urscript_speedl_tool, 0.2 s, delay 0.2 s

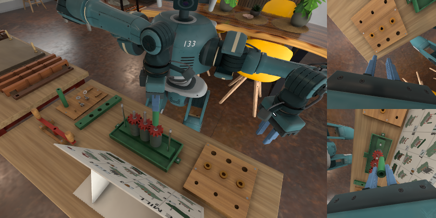R -5 386 395, 0 100 0, -5 0 -100, 22. L 338 446 330, -1 100 -1, -22 1 98, 27. Base. Camera 1475, 3 72 70, 100 -5 0

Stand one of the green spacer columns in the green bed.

speedl(in_tool([0.054, 0.005, 0.013, -0.04, -0.02, -0.07]), a=5) # right
rq_move(255) # right
speedl(in_tool([0.000, 0.000, 0.000, 0.00, 0.00, 0.00]), a=5) # left
rq_move(193) # left
set_base([0.000, 0.000, 0.00])
